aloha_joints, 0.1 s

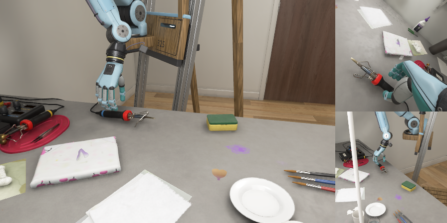R joints -25 44 41 142 52 -42 -41, 432 290 825, -14 -11 -98, 77 62 -18, 44, tips 15 17 124, 21 76 125, 4 76 125, -12 77 122, -28 79 109. Torso joints 637. Camera 668 1050 1155, -45 -78 -43, -86 51 -2
[-0.430, 0.759, 0.712, 2.487, 0.913, -0.725, -0.720, 0.45, 0.015, 0.017, 0.124, 0.021, 0.076, 0.125, 0.004, 0.076, 0.125, -0.012, 0.077, 0.122, -0.028, 0.079, 0.109, 0.637]

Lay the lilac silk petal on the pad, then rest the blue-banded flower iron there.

[-0.433, 0.777, 0.709, 2.488, 0.897, -0.742, -0.706, 0.46, 0.015, 0.017, 0.124, 0.021, 0.076, 0.125, 0.004, 0.076, 0.125, -0.012, 0.077, 0.122, -0.027, 0.078, 0.109, 0.637]
